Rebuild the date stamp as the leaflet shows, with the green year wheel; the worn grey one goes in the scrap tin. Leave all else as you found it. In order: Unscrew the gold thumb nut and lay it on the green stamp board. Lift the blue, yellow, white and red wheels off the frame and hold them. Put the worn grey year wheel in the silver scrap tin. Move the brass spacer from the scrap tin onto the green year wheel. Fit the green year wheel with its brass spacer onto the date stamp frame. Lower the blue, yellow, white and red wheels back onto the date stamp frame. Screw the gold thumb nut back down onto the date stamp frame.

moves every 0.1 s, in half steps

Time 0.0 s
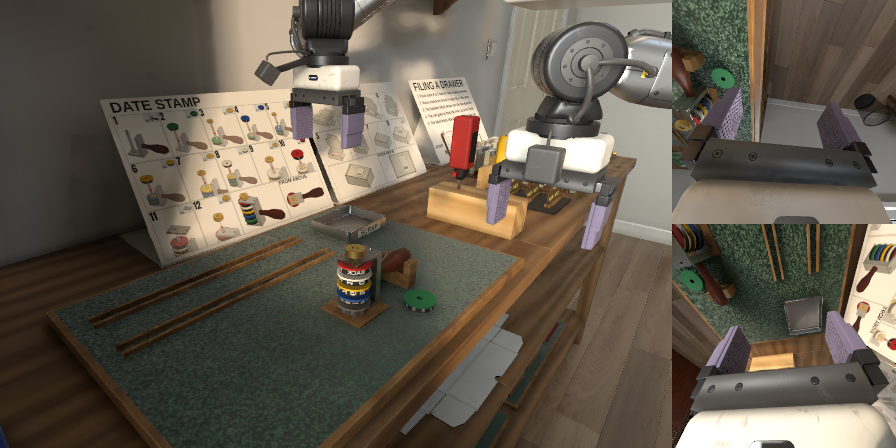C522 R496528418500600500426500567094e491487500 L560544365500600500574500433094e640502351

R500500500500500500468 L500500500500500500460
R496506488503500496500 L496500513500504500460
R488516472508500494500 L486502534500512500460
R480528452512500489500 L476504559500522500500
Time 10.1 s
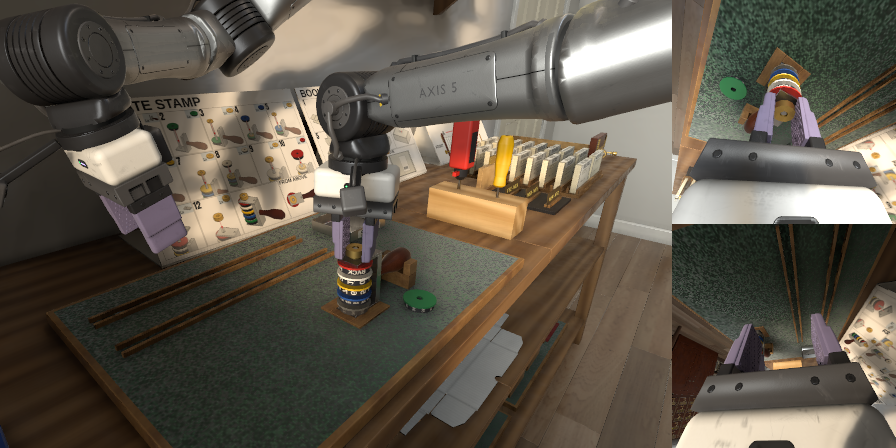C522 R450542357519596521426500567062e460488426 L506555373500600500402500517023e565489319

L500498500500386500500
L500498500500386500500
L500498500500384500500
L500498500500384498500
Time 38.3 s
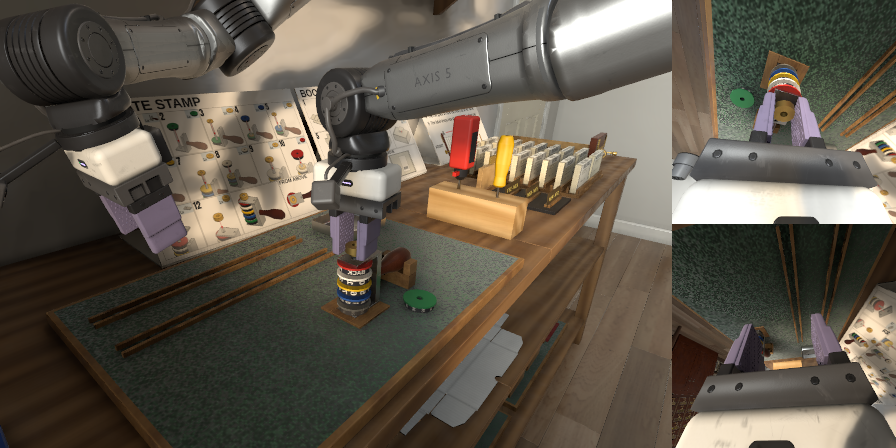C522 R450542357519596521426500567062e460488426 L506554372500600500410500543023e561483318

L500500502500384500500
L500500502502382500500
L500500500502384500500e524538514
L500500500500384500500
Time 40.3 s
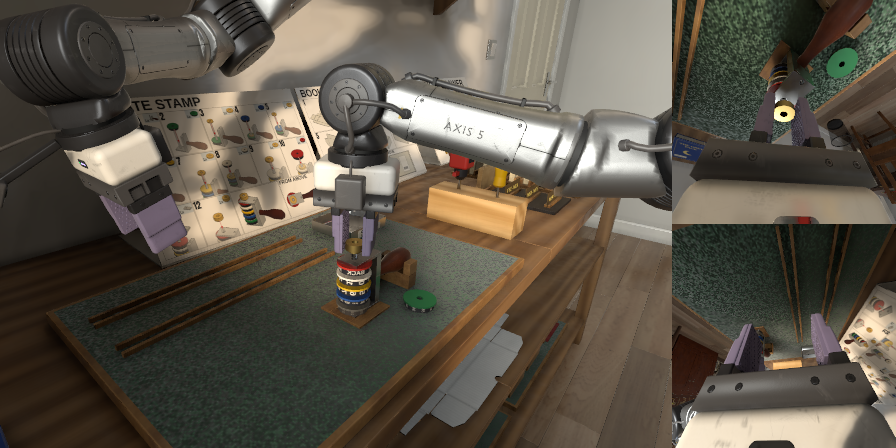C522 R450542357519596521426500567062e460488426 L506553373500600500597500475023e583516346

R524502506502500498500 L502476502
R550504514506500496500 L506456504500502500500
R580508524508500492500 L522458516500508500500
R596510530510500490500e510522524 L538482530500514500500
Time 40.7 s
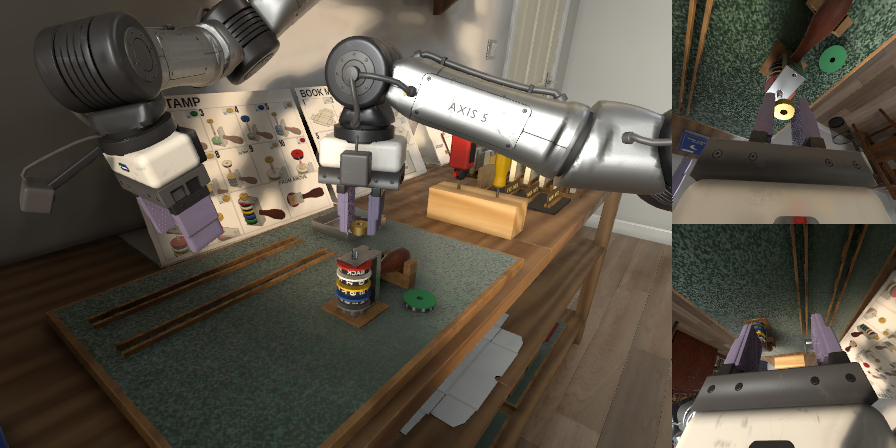C522 R462543360522594524426500567062e462492429 L509546375500600500596500471023e583516345

R606510532512500488500e498504520 L558512548500522498500
R606510532512498488500e496500514 L570534558500526498500
R606508532512500488500e498502510 L576546560500528500500
R608510532512500488500e504508506 L578548562500528500500
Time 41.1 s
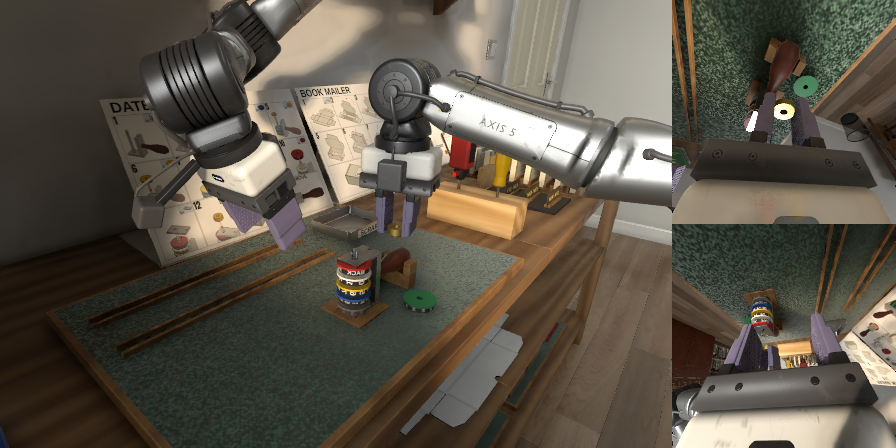C522 R484545367529590532426500567062e462493433 L523553386500600500589500454023e592520346

R608510532512500490500e514518504 L580548562500530500500
R604510530512500490500 L578548562502530500500
R592514526510500490500 L578548562502528500500e544510508
R572524522508500492500 L574550560500526498500e538508508
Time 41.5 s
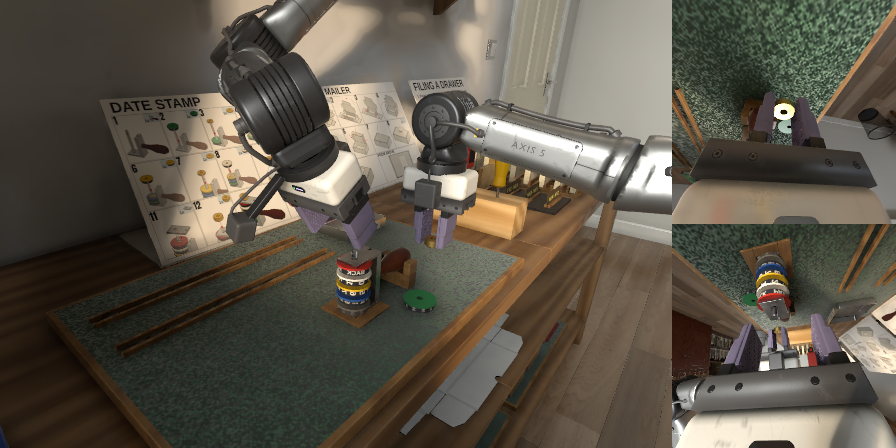C522 R504547373535585539426500567062e466498433 L539563399500600500577500437023e602523348

R542546514 L558550546500522500500
R516566506502500498500 L538552530500514500500
R504562500 L518544514500508500500
R500548498 L504530506
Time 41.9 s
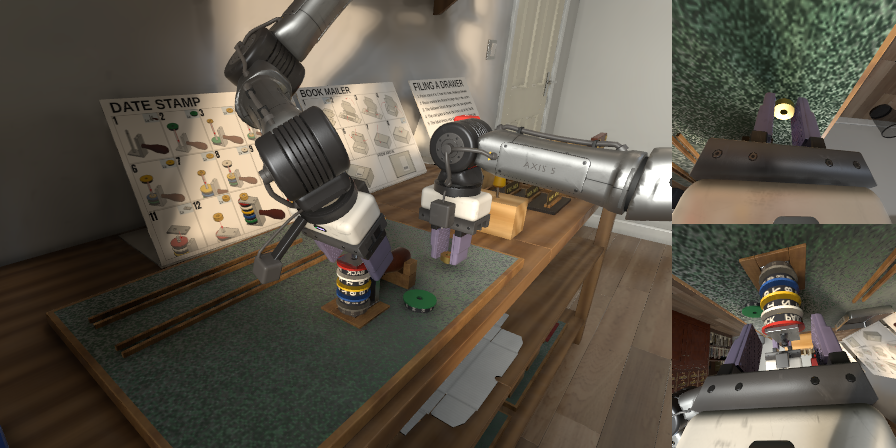C522 R508559374536584541426500567062e471502433 L547573405500600500571500430023e607524350

R498526498 L500518500
L500510500500498500522
L500504500
hold
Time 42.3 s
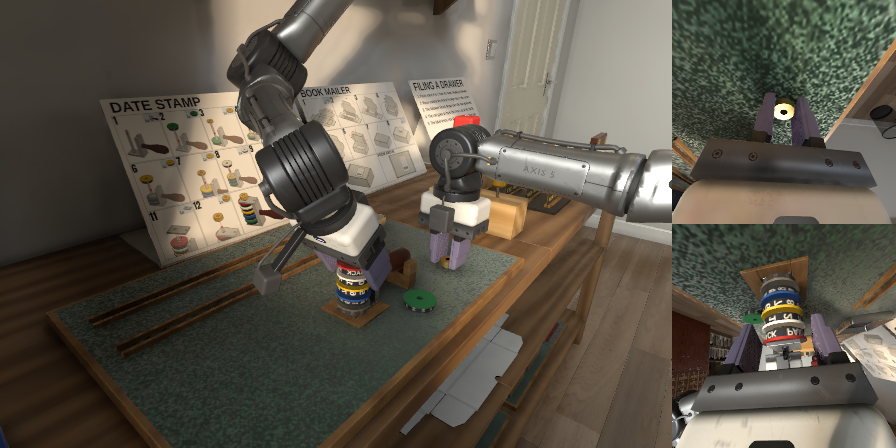C522 R508561374536584540426500567062e472503433 L546575405500600500571500430025e607524351

hold
L500502500
hold
hold
hold
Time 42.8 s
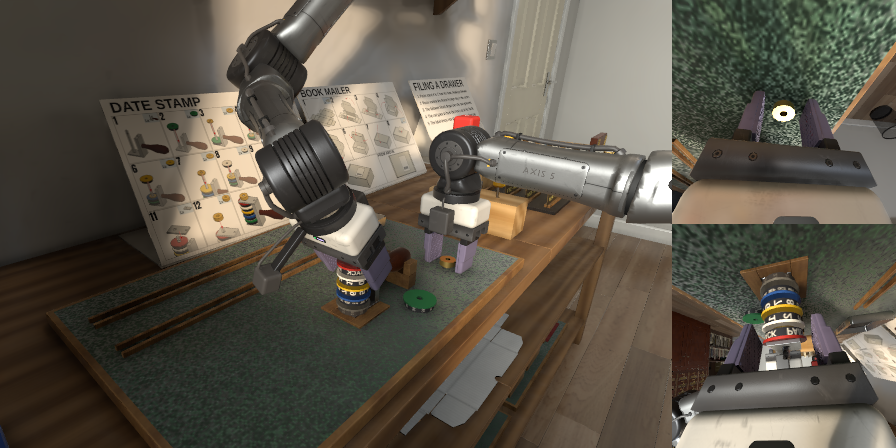C522 R508561374536584540426500567062e472503433 L546575405500600500571500430045e607524351

R500518502
R498534502
R500536502
R500524500
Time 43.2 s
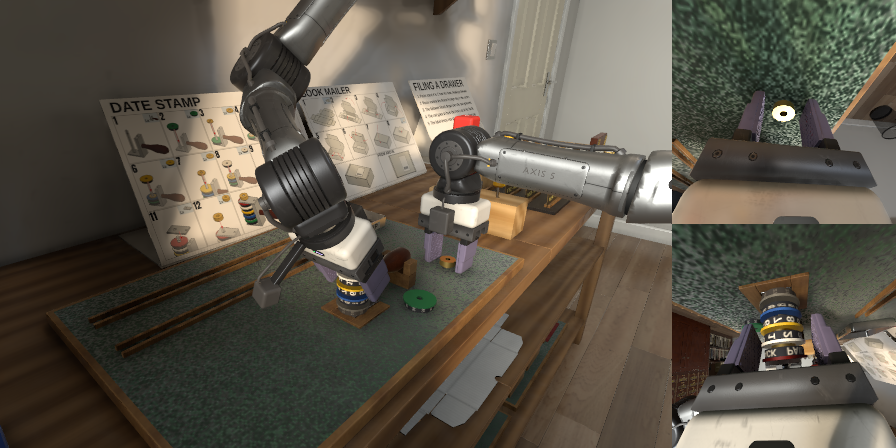C522 R508566374536584540426500567062e474504432 L547575405500600500571500430045e607524351

R500514500
R500508502500500500476
R500506502
hold
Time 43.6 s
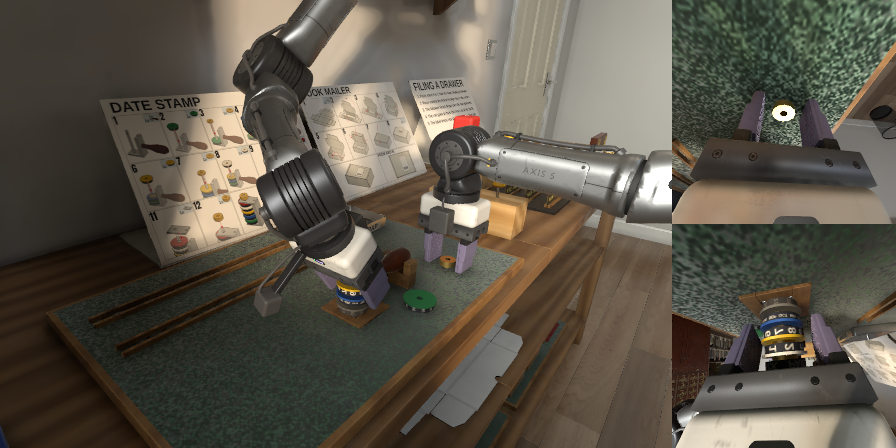C522 R508569375536584540426500567062e474505432 L546575405500600500571500430045e607524351

hold
hold
hold
hold
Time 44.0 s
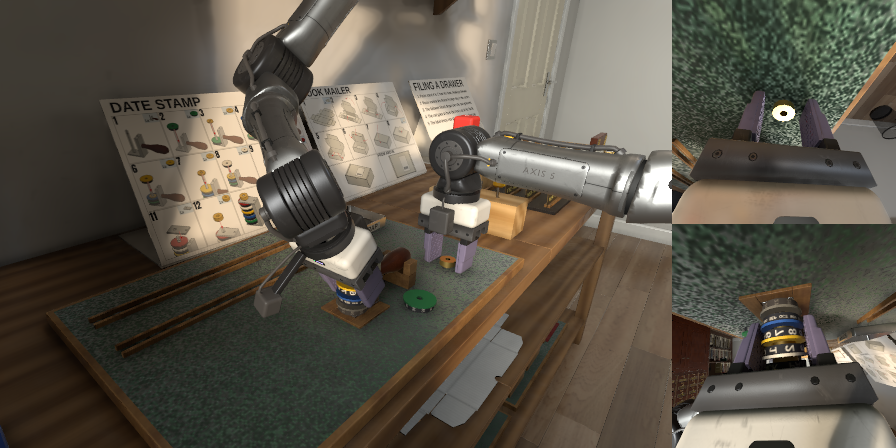C522 R508569375536584540426500567046e474505432 L546575405500600500571500430045e607524351

hold
hold
R500480500500500500492
R500458500
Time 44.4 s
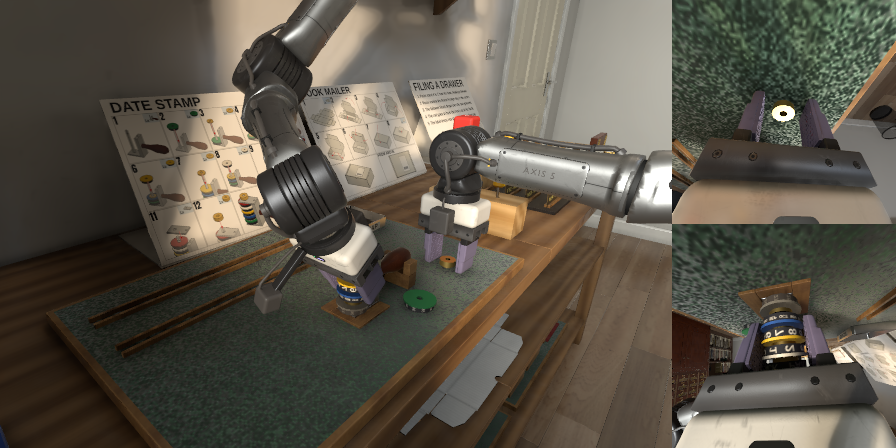C522 R508566375536584540426500567046e474505432 L547575405500600500571500430045e607524351

R498440498
R498432498
R500428500
R498430500e476478500
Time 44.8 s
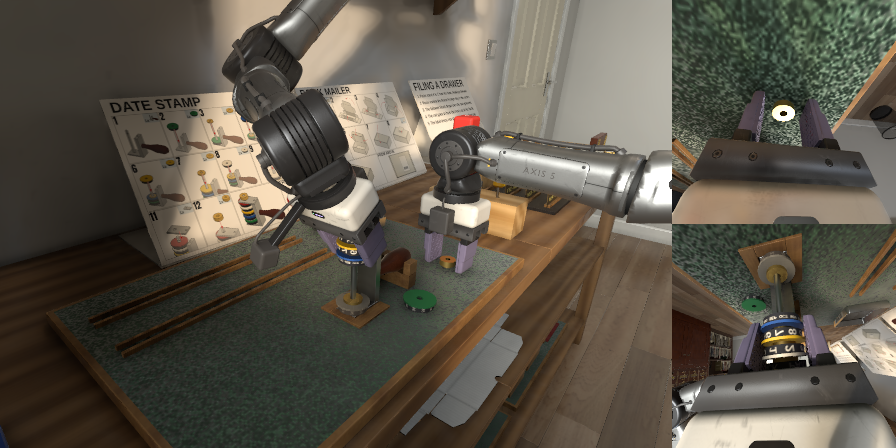C522 R508553375536584540426500567046e470502434 L546575405500600500571500430045e607524351

R488440496500496498500e468468490
R474452488500494500500e464458482 L498496500
R448470480502488500500e468456472 L498476498
R426486470502482500500e470448462 L492452494504500498515
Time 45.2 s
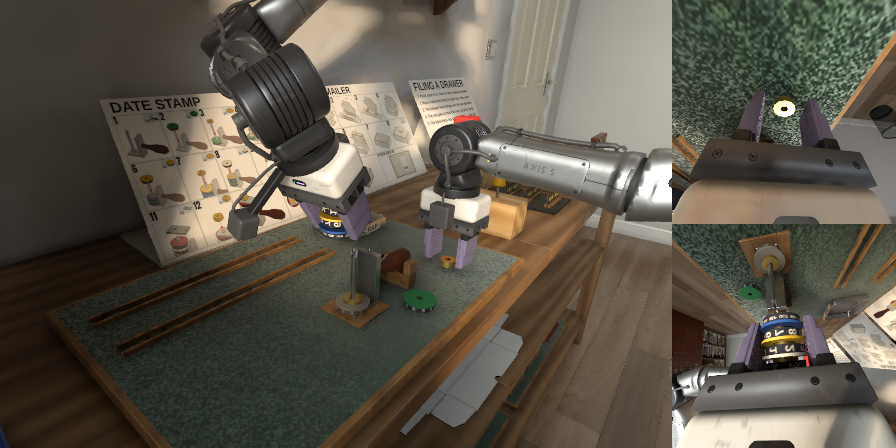C522 R500544372534584543421500562046e463494431 L546572405500600500571500430045e607524351

R408498464500478500500e474450456 L476438480510500490500
R396498458500476500500 L456436464516500484500
R390498458500476500500 L438446452522498478500
R392496458500474500500 L430458444526498474500e440480478
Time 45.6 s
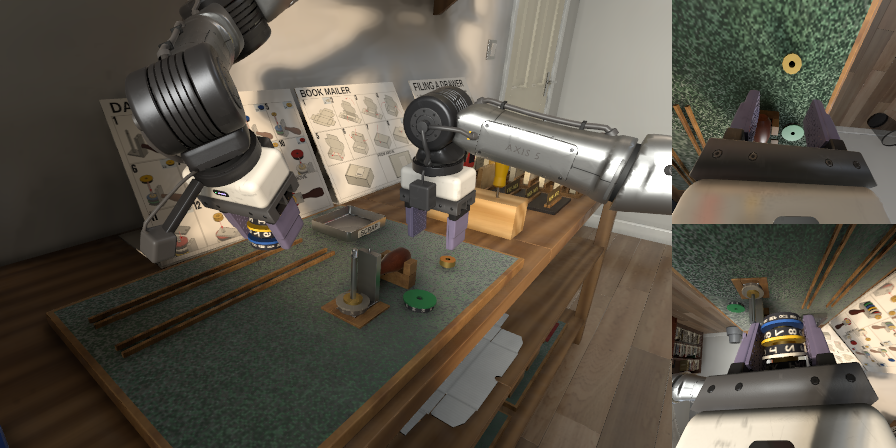C522 R479544363527584548412501548046e460485421 L537560397513598513572500431060e601522347

R394498458498474502500 L426464442528496474500e430474474
R394498458498474502500 L426464442526496474500e420460458
R402498462500476502500 L426464444526498474500e412444442
R414498466500480502500 L426462442528498474500e408434440
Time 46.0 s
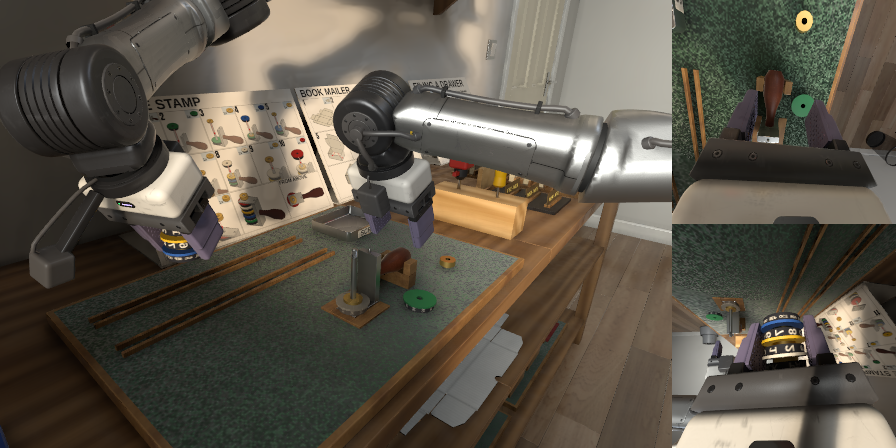C522 R458544355518584552405500532046e462478409 L521553385530590532573500432060e584514339

R436498474500486502500 L430462444528496476500e416434452
R458500484500490502500 L436470450526496478500e426442472
R480500492500494500500 L450492462520498482500
L466522474514500488500
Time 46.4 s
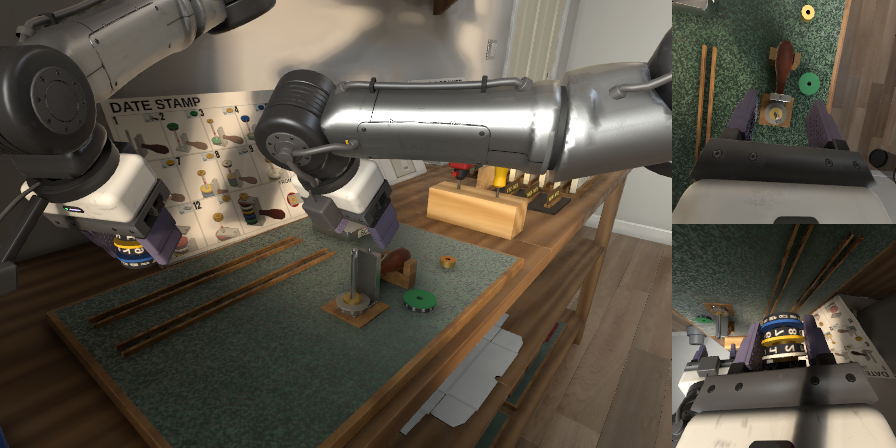C522 R450543352515584553404500526046e465475401 L509548376542578547574500433060e569503332

L484556488506500494500
R502502502 L494576496
L502572500
L502552500
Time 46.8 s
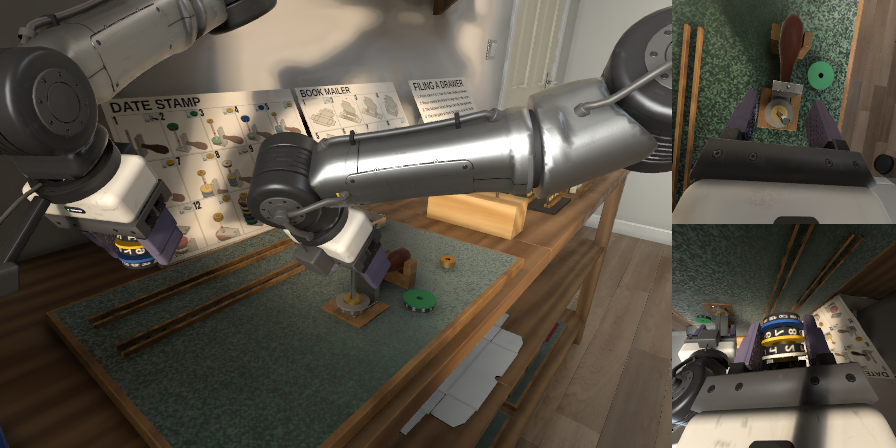C522 R450543352514584553403500526046e465475401 L508562375543576548575500433060e565503338

L500526500
L498508500500500500500
hold
hold
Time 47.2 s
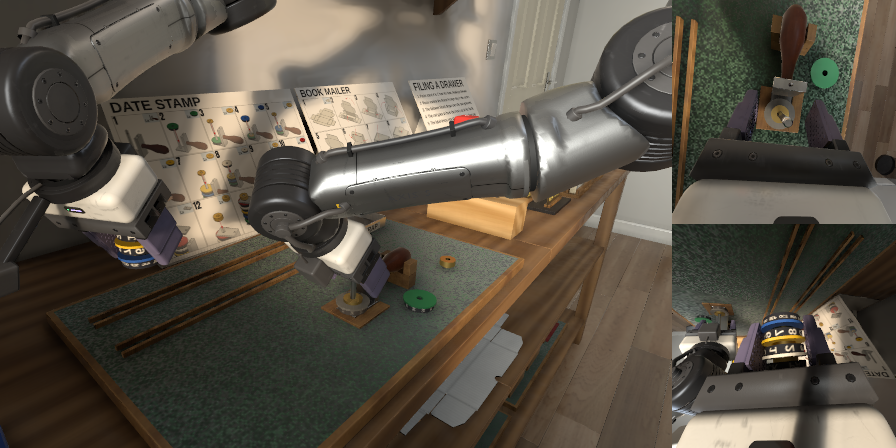C522 R450543352515584553404500526046e465475401 L508564375543576548574500433060e564503340

L500518500
L500536500
L500536500
L500524500
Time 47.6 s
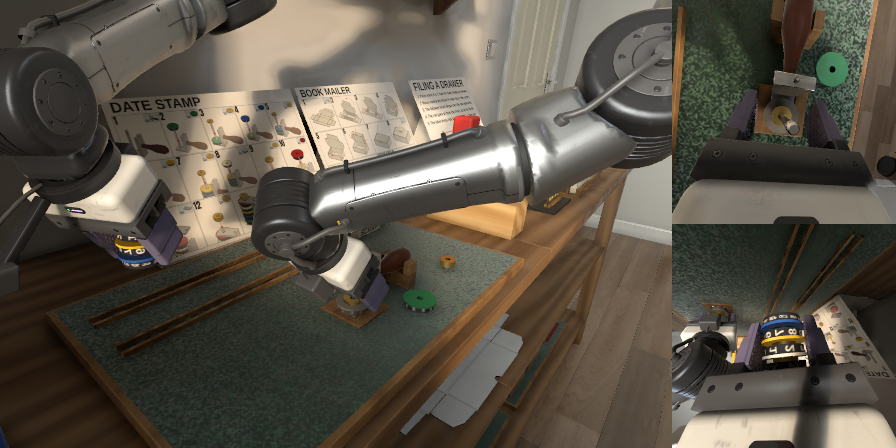C522 R451543352515584553404500526046e465475401 L508570375543576548575500433060e563503343

L500514498
L500508500500500500478
L498504500
L498504500
